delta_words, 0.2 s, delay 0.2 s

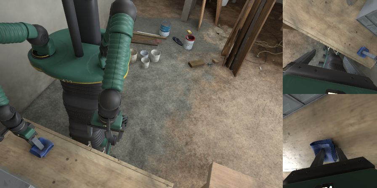R -457 938 415, 22 97 -10, -88 24 41, 42. L -101 744 381, -14 99 1, -99 -14 9, 110. Base. Camera 1807, 6 77 64, 100 -7 0

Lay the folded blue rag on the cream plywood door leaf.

R right 6 down 3 near 2 tipnear 2 tipright 5 close 14 L right 0 B500500500
